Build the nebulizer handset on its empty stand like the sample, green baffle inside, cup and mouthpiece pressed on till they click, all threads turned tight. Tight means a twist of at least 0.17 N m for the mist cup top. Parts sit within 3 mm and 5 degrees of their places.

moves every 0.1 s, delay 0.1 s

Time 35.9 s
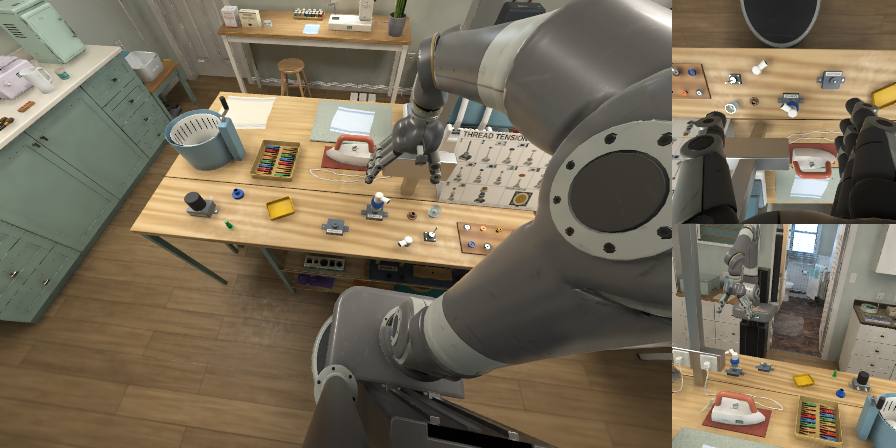C560 R548618362500600500401500515152t500408676i530590678m500590678r470590678e545519267

hold
Ri500503499r500503499
Ri500513494r500513494
Ri500520490r500520490
Ri500528483r500528483
Ri500522485r500522485
Ri500512491r500512491
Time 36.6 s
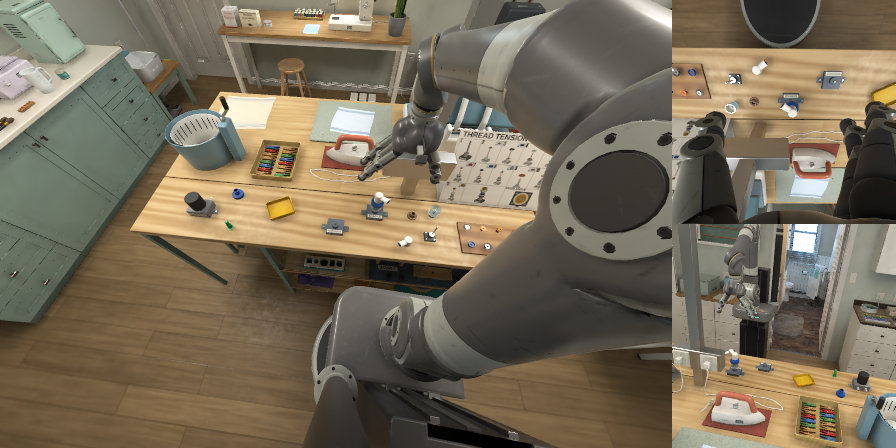C560 R548618362500600500401500515152t500407676i530619662m500590678r470619662e545519267

Ri500506495r500506495
Ri500503497r500503497
hold
Ri500502498r500502498 B500500498
Ri500504496r500504496 B500500493
Ri500504496r500504496 B499500485
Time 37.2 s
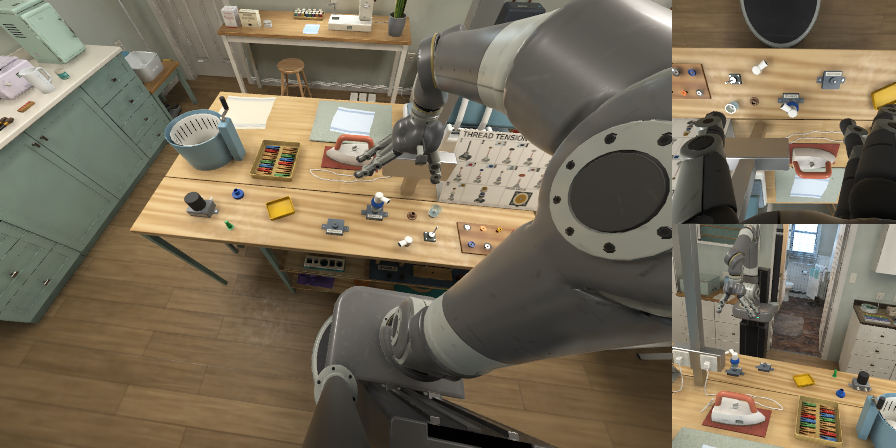C560 R548618362500600500401500515152t500407676i530622660m500590678r470622660e545519267

B499500477
Ri500504496r500504496 B499500470
R501500500i500503497r500503497 B499500464
B498500457
B497500451
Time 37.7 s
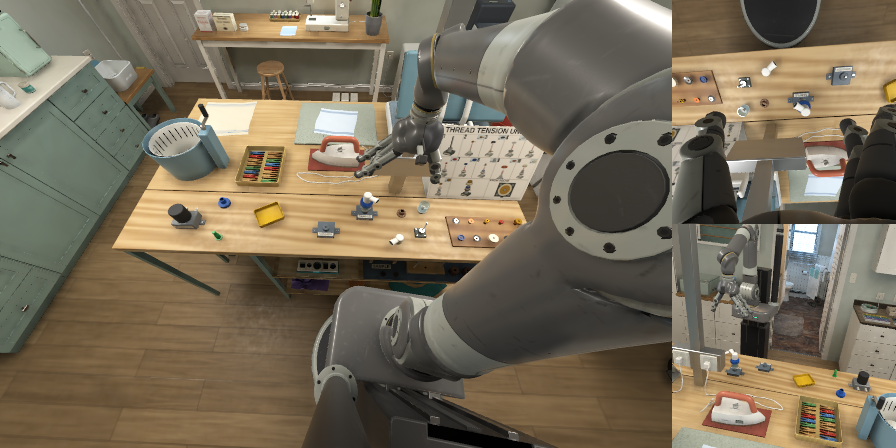C560 R548618362500600500401500515152t500407676i530621660m500590678r470621660e545519267

B497500445
R501500500i500503497r500503497 B498500440
B498500435
B497500431
Ri500503497r500503497 B496500427
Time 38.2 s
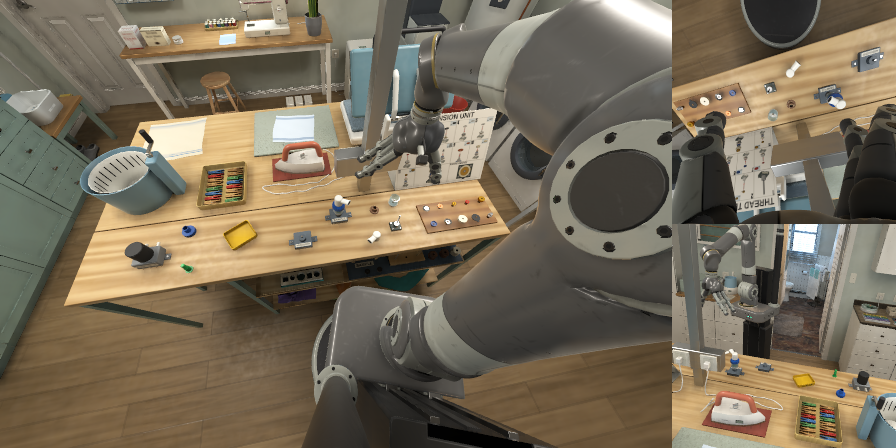C560 R548618362500600500401500515152t500407676i530620661m500590678r470620661e545519267

B496500424
B497500421
Ri500503497r500503497 B497500419
B496500418
Ri500503497r500503497 B496500417
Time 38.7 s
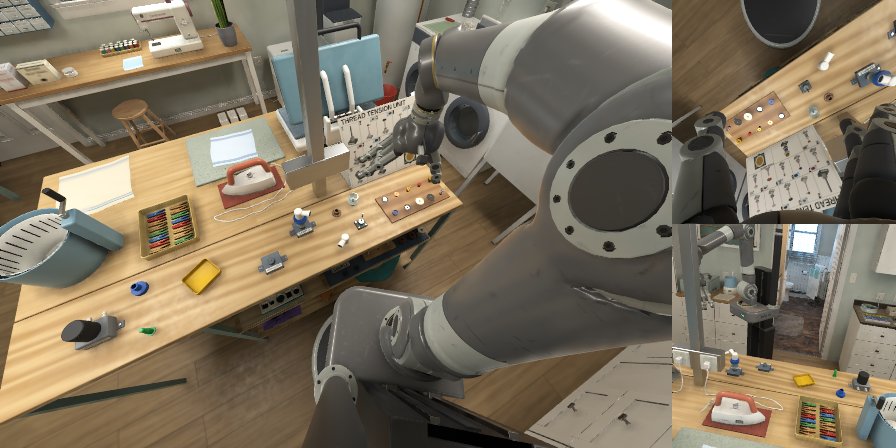C560 R548618362500600500401500515152t500407676i530618663m500590678r470618663e545519267

Ri500503497r500507494 B497500416
B497500417
R501500500r500508493 B496500419
Rr500503497 B496500421
Ri500506495 B496500423
